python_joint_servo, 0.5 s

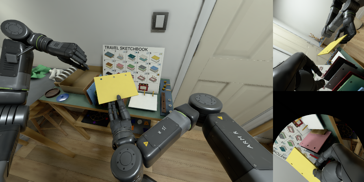R joints 90 2 -95 131 -1 -109 -93, 418 99 982, 83 36 43, 42 10 -90, 0, tips 15 39 124, 20 53 126, 5 52 124, -13 49 122, -27 51 110. L joints 83 44 -23 70 115 -104 -71, 543 280 1049, 27 -42 -87, 23 90 -36, 1, tips 15 -35 125, 16 -59 126, 6 -43 74, -10 -40 66, -21 -39 60. Torso joints 174. Base. Head 4 33. Camera 172 8 1259, 73 6 -68, 7 -100 -1
right.servo_j([1.565, 0.035, -1.665, 2.294, -0.011, -1.902, -1.617])
right.gripper.move(0.000)
right.move_thumb(0.015, 0.039, 0.124)
right.move_index(0.020, 0.053, 0.126)
right.move_middle(0.005, 0.052, 0.124)
right.move_ring(-0.013, 0.049, 0.122)
right.move_little(-0.027, 0.051, 0.110)
left.servo_j([1.454, 0.773, -0.409, 1.224, 1.999, -1.815, -1.245])
left.gripper.move(0.001)
left.move_thumb(0.015, -0.035, 0.125)
left.move_index(0.016, -0.059, 0.126)
left.move_middle(0.006, -0.043, 0.074)
left.move_ring(-0.010, -0.040, 0.066)
left.move_little(-0.021, -0.039, 0.060)
torso.move(0.174)
base.move(0.000, 0.000, 0.000)
head.move(0.068, 0.571)

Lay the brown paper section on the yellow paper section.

right.servo_j([1.995, -0.165, -1.724, 2.165, 0.720, -2.032, -1.162])
right.move_thumb(0.015, 0.055, 0.118)
right.move_index(0.020, 0.041, 0.121)
right.move_middle(0.004, 0.050, 0.123)
right.move_ring(-0.012, 0.046, 0.120)
left.servo_j([1.470, 0.815, -0.518, 1.309, 1.755, -1.763, -1.323])
left.move_index(0.015, -0.059, 0.126)
